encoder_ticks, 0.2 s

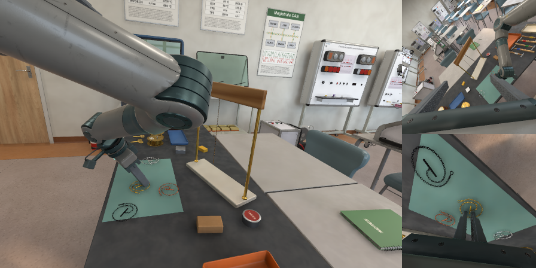R joints 63 38 -108 114 25 -79 111, 556 -210 16, 47 -14 -87, 28 96 -1, 11. L joints 75 29 -44 135 -109 86 6, 522 -7 528, 45 -67 -59, -88 -21 -43, 128. Torso joints 834. Camera 124 -671 424, 83 46 -33, 50 -86 7
2770,2480,815,3347,2331,1154,3312,11,2907,2381,1551,3583,809,3029,2119,128,834

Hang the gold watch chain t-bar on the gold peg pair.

2770,2481,815,3348,2332,1155,3311,0,2907,2381,1551,3583,809,3029,2119,128,834
